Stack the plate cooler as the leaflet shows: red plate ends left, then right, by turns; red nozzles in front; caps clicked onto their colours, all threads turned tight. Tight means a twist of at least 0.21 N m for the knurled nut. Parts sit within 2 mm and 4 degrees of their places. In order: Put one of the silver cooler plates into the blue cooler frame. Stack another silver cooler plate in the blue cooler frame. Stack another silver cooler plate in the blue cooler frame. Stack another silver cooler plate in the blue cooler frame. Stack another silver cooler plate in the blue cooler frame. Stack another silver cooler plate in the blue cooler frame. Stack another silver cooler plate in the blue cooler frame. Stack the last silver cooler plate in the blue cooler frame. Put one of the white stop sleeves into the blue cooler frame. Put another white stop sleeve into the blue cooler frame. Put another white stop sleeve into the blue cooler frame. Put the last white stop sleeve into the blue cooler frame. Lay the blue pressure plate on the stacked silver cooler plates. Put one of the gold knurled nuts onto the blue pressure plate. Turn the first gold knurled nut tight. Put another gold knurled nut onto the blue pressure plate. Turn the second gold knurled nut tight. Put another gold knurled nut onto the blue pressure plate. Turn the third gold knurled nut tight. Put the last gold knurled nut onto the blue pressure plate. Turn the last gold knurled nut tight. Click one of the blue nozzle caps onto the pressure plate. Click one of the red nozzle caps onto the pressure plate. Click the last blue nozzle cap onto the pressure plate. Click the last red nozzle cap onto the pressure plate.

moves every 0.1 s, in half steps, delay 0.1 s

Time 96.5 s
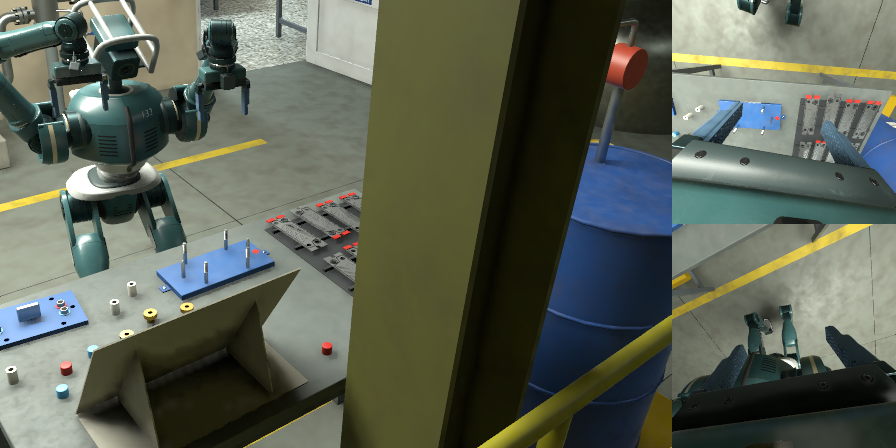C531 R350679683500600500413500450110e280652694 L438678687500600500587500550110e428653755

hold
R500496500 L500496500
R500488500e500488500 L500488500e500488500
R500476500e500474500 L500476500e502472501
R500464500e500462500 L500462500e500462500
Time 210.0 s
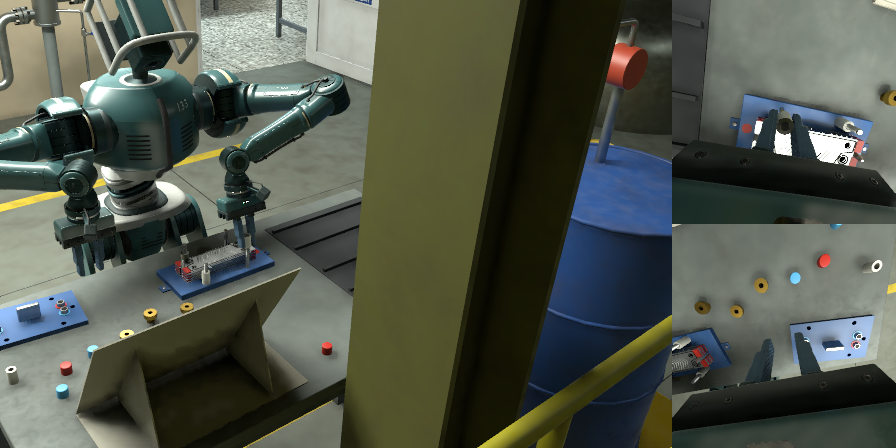C531 R385721566500600500422500437030e309666570 L459736629516597480422500438019e507655682

L500466500
L500482500
L501492498
hold
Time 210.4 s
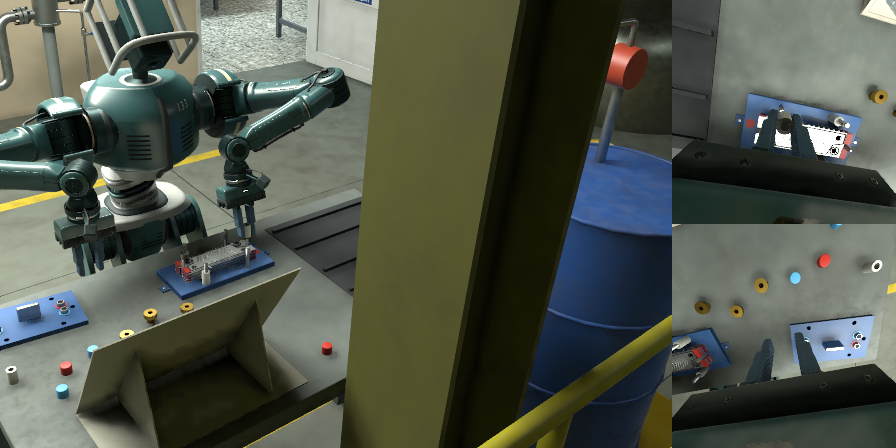C531 R385721566500600500422500437030e309666570 L459731629516597480422500438019e507653683

L500500500
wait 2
L500506500503500500500
L500514500
L500524500503500503500
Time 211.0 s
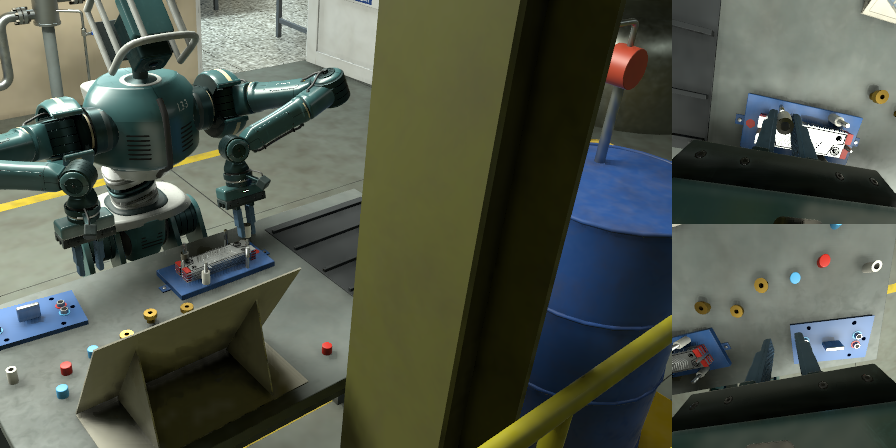C531 R385721566500600500422500437030e309666570 L459733629516597481422501438019e507653683

L500530503505500504500e501514493
L500530503e499512492
L500526500502500501500e501512493
L500522500502500501500
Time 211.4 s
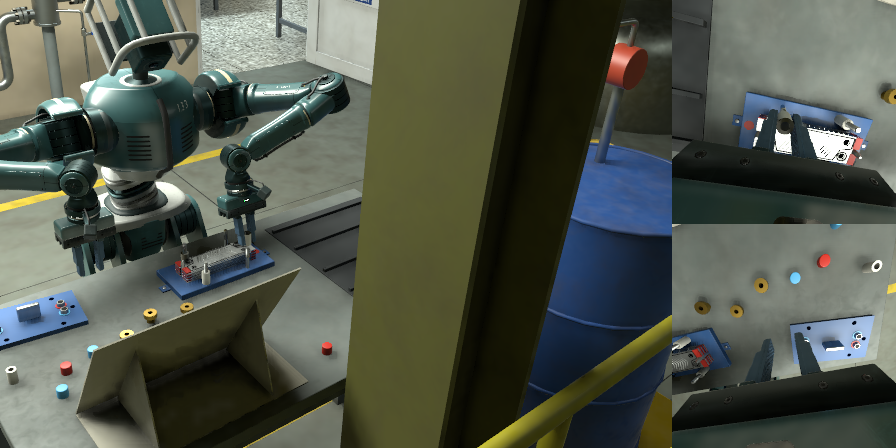C531 R385721566500600500422500437030e309666570 L460740630514598484422501438019e507656681

L499522502
L499530502
L499542502
L499548502
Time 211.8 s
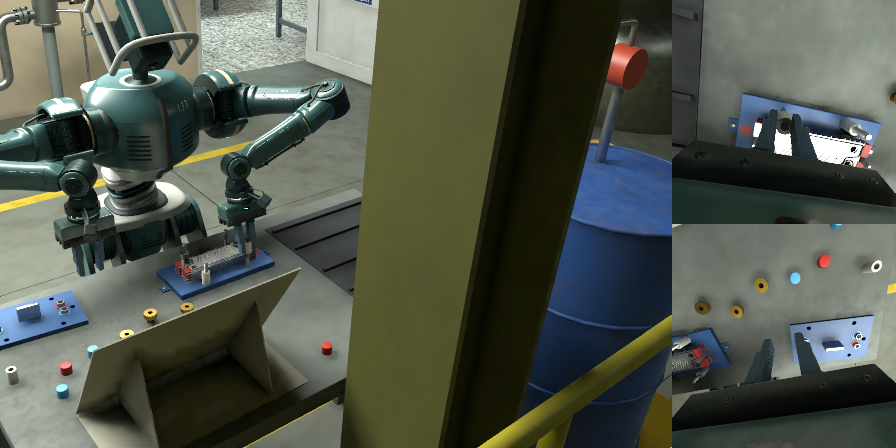C531 R385721566500600500422500437030e309666570 L460746630514598484422501438019e508661679

L499548502
L499540502
L499530504e498512490
L497516503e498502493
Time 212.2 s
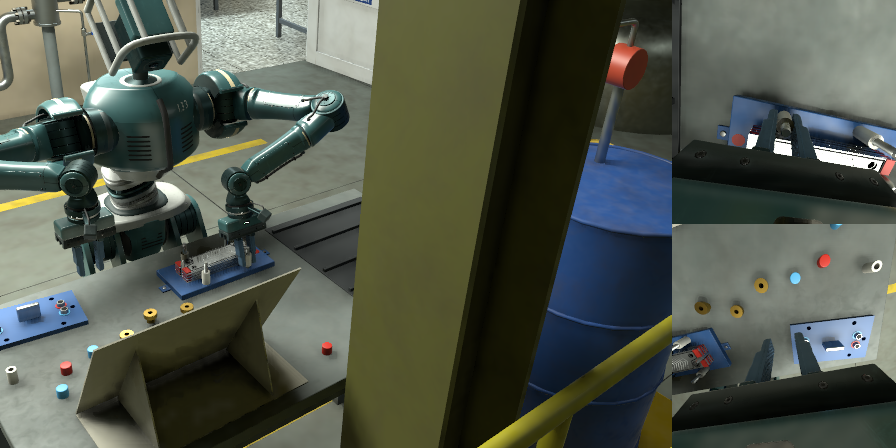C531 R385721566500600500422500437030e309666570 L460754630514598483422501438019e507666676

Le498502496
hold
hold
L500500500500500500500
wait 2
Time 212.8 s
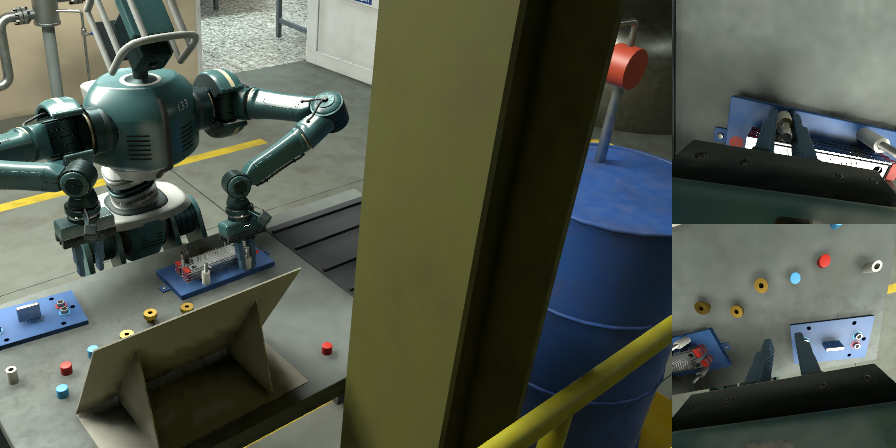C531 R385721566500600500422500437030e309666570 L460755630514598484422501437019e507666676

hold
R492504488500508500518 L500500500500500500511
R482510475500520500500 L500496500
R466522457500540500500 L499484502
R450532438500558500500 L499466502
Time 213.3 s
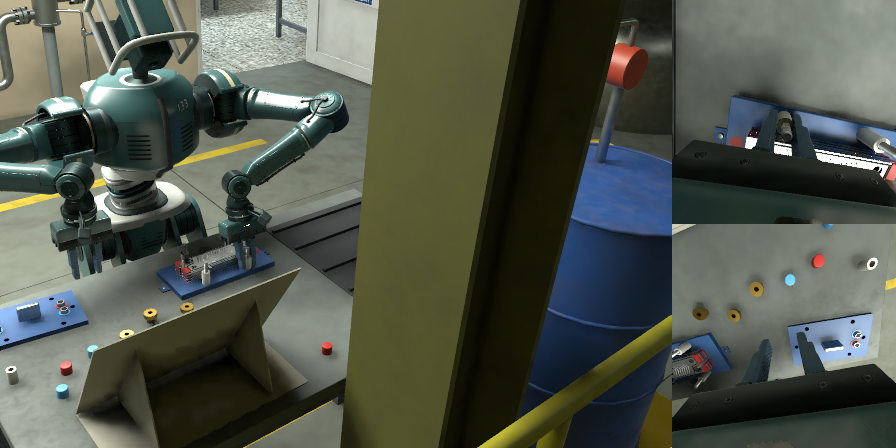C531 R382722562500600500416500446045e306668571 L460754630514598484422501437019e507666676

R436540420500574500500 L499436502
R430544409500582500500 L502414501e502444530
R427546407498586499500 L512414510502500501500e505446545
R427544407498584499500 L529426521503500503500e511458566
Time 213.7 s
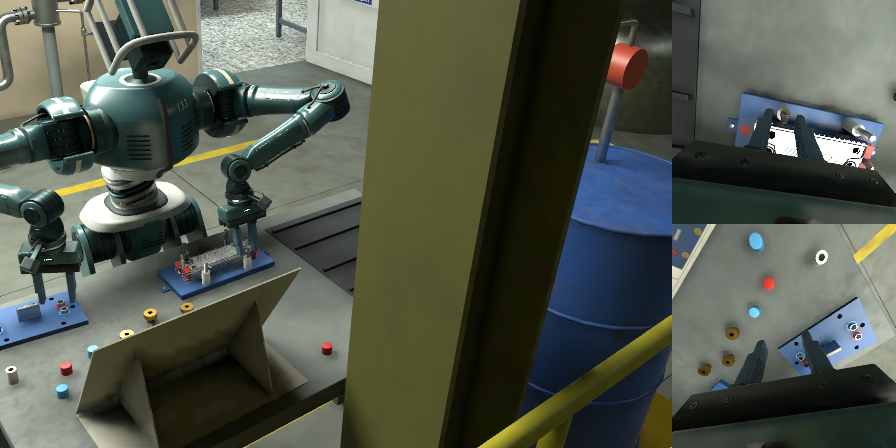C531 R366733541500600501400500509048e299673576 L461737631514598484422501438030e508655683

R435540416499576502500 L554448539506500505500
R444536429499566502500 L577466558508500506500
R464528450497546500500 L594476572508500506500
R480522471498526499500 L603478579509500508500
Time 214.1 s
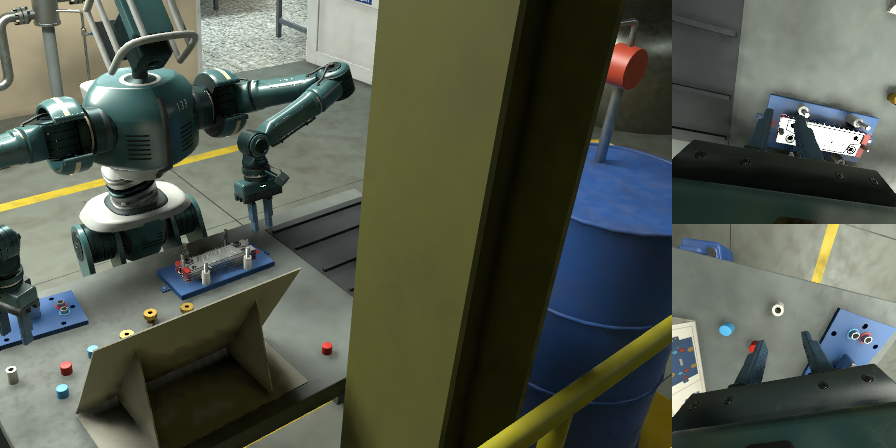C531 R354741525500600500416500555048e298674576 L476728642509599488422500438030e512655709

R493518486500510500500 L605478580509500508500
R499514494 L606478582511500506500e480540626
L608478580511500506500e473536599
L605480578511500506500
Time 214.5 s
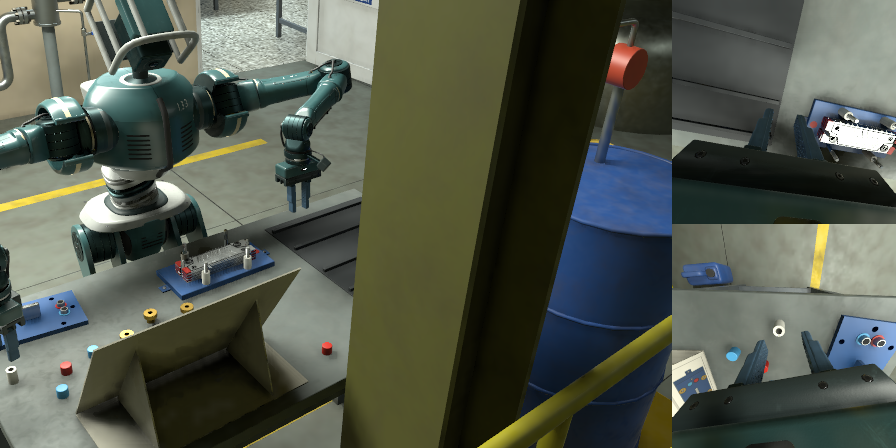C531 R353744524500600501419500559048e299674576 L496724658504600494422499438030e508664737

L588482566509500505500
R500500500 L568486553507500504500
L544492531506500502500
L524496515
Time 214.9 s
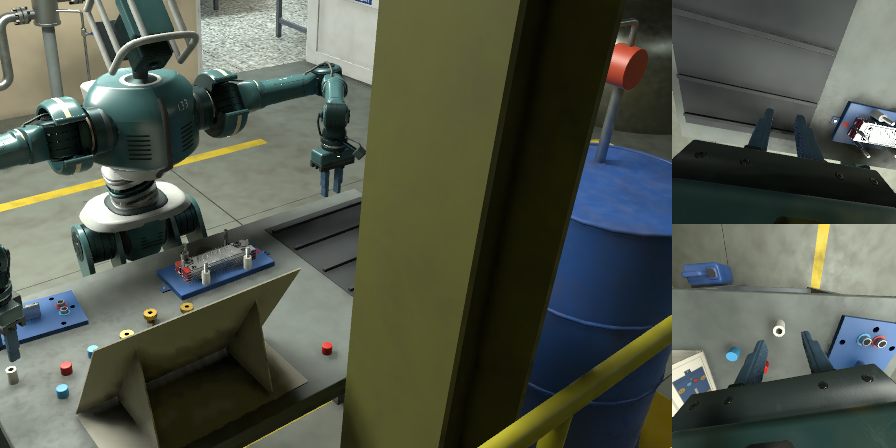C531 R353744524500600500419500558048e299674576 L514720671500600499421499438030e505670746

L511498506
hold
hold
hold
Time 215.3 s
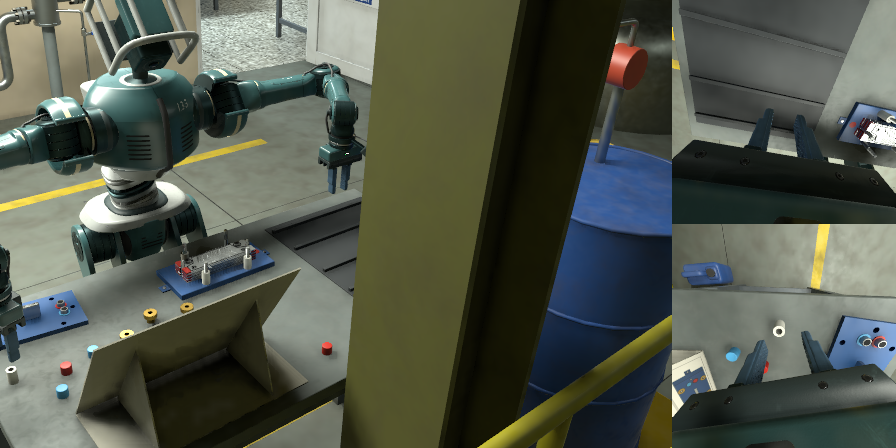C531 R353744524500600500419500558048e299674576 L516720672500600500421500438030e504670747

R501506498500500500488
R504514498
R505522497500502500500
R508526494
R505526494
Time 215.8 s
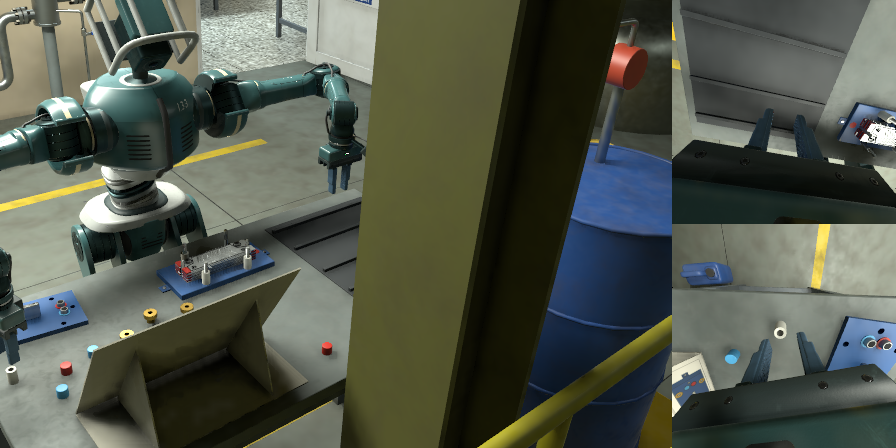C531 R353747523500600500419500559036e301675574 L516720672500600500421500438030e504670747

R503526497
R501530498
R500534500
R500530500e505500497
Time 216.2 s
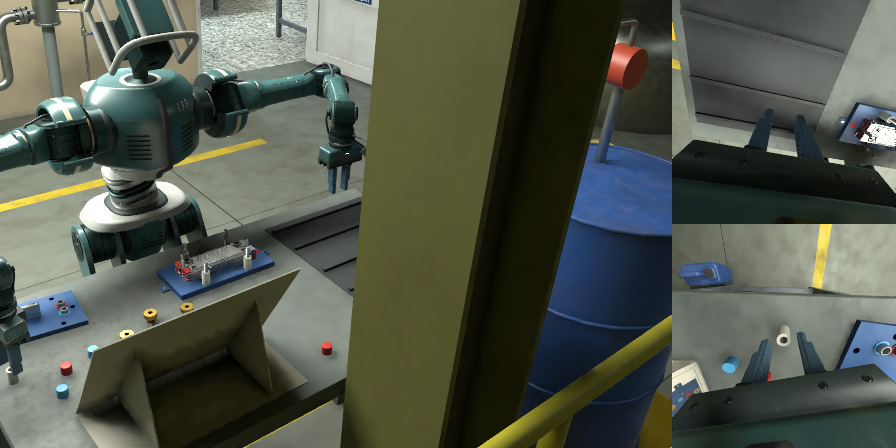C531 R354755522500600500419500559036e303676573 L516720672500600500421500438030e504670747

R500522500e504498495
Re503498497
R500504500
hold
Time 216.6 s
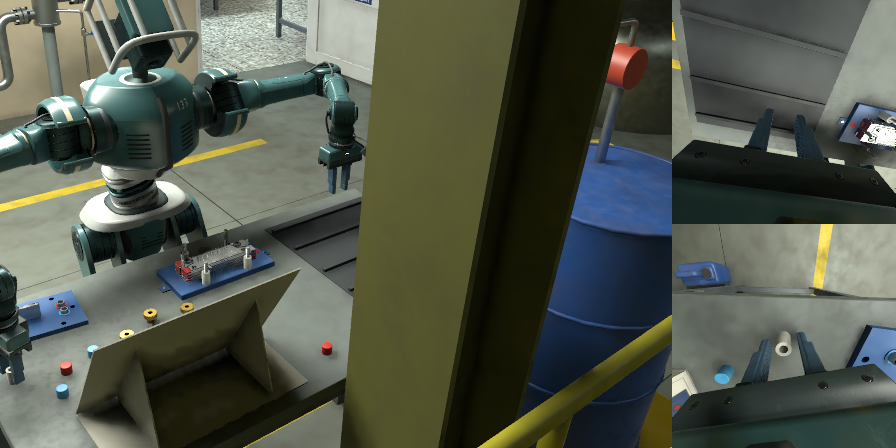C531 R354758522500600500419500559036e304675572 L516720672500600500421500438030e504669747

hold
hold
R500498500498500499479
hold
R500500500
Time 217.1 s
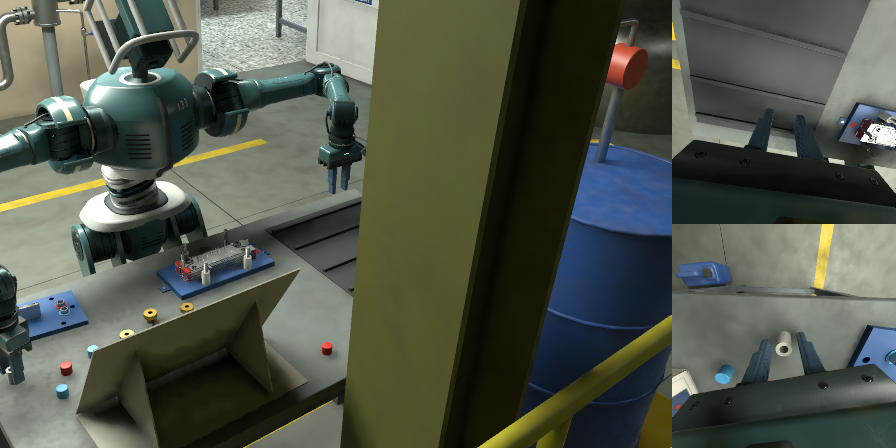C531 R354757522501600500419501559022e303675573 L516720672500600500421500438030e504669747

hold
hold
hold
R500492500
R500478500
